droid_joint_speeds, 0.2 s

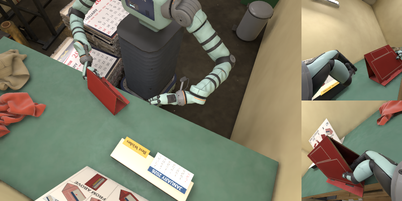R joints 38 34 -44 107 50 -33 110, 494 37 45, -5 98 -18, 96 0 -29, 0, tips 17 21 104, 16 30 100, 4 30 100. L joints -1 57 18 110 133 -52 -17, 457 336 131, 33 -69 -65, -74 23 -63, 0, tips 17 -37 68, 15 -40 105, 5 -37 63. Torso joints 222. Base. Camera 769 545 904, -36 -24 -90, -60 80 2

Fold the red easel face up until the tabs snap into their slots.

[0.08, 0.00, 0.00, -0.10, 0.03, -0.03, -0.01, 1.00, 0.000, 0.000, 0.000, 0.000, 0.000, 0.000, 0.000, 0.000, 0.000, 0.00, 0.00, 0.00, 0.00, 0.00, 0.00, 0.00, 1.00, 0.000, 0.000, 0.000, 0.000, 0.000, 0.000, 0.000, 0.000, 0.000, 0.000, 0.000, 0.000, 0.00]
